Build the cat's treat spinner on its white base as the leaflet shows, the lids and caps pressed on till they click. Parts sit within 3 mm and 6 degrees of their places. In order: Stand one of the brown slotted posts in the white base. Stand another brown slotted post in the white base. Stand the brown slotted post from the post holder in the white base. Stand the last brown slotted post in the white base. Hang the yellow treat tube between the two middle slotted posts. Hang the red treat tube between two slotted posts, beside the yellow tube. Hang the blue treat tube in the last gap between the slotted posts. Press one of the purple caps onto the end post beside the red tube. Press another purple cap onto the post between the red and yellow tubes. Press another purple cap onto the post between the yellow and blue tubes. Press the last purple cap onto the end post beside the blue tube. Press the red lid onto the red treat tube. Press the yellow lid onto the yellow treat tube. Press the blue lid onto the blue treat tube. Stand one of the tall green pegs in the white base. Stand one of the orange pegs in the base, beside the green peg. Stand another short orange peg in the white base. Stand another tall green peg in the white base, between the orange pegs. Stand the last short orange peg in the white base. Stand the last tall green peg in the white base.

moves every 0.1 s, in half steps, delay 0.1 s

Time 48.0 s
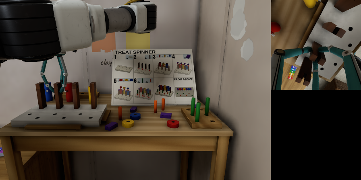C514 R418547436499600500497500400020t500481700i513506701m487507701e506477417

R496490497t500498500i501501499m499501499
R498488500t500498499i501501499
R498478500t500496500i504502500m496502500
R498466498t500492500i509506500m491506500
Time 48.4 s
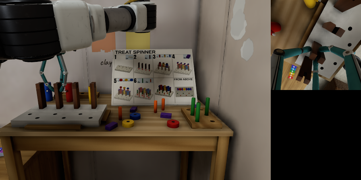C514 R418545436498600500497500400024t500479700i515508700m485508700e506476417

R498444498m491506500
R498428498t500497499i505504499
R496442497
R496468497
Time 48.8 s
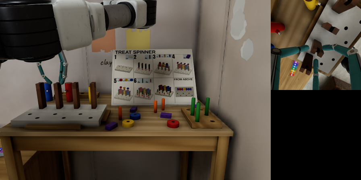C514 R418534436498600500497500400041t500473699i523513699m477513700e505471417

Rt500501500m501500500
hold
hold
R506488503500512500500t500497500i503502500m497501499
R513480510500526500500t500493500i506504500m494503499
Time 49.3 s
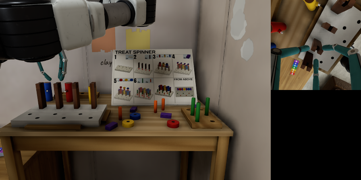C514 R418533436498600500497500400040t500474699i523513699m477513700e505471416

R524478517500538500500m494503500
R530484520500542500500
R533490523500544498500
R533496525498544498500
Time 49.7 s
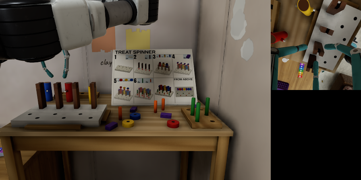C514 R423530439498600500474500403054t500467699i529517699m471516700e509470413

R533498525498542498500e525498481
R533500525500542500500e523500479
R533502525500542500500e523498479
R533504523500544498500e520502483
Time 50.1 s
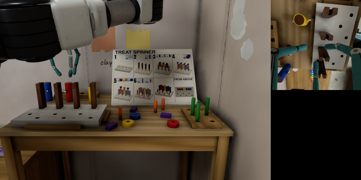C514 R429530444499600500450499414054t500467699i529517699m471517700e512469410

R533504525500544498500
R533506523500542498500
R533506525500542500500
R533508525500542500500
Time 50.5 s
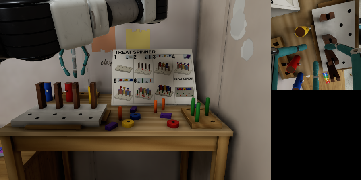C514 R436532448499600500429499430054t500467699i529517699m471517700e515470408

R533510523500544498500
R531510522500542498500
R531512522500542498500
R531514522500542498500
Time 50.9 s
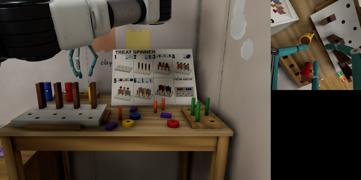C514 R442534453500600499413499452054t500467699i529517699m471517700e517471406

R529518522500544498500
R526522520500542500500
R518526515502536500500
R513526508502528500500
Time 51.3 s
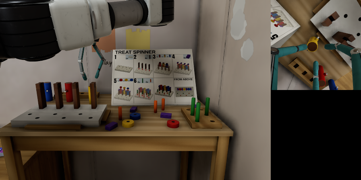C514 R448538457500600499403500476054t500467699i529517699m471517700e519473405

R506518503500516498500
R500508500500508498500
hold
hold
